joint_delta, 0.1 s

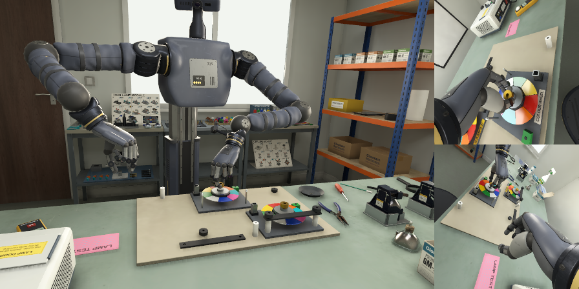R joints 51 88 -71 106 120 -52 -70, 401 -375 188, 0 0 -100, 34 94 0, 14, tips 15 27 124, 15 68 125, 6 44 74, -10 40 66, -21 39 60. L joints 52 27 -93 114 30 -54 36, 369 -46 80, 0 1 -100, -50 87 1, 16, tips 16 -30 124, 24 -60 125, 6 -63 125, -10 -43 56, -22 -41 51. Torso joints 779. Base. Camera 1148 -489 444, -85 46 -24, 47 88 3

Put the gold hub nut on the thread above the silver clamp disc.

R500500500500500500500499t500501500i500500500m500499499r500500500l500500500 L614498413444754646201485t501484495i498509497m500508497r500500500l501501501 B500500500
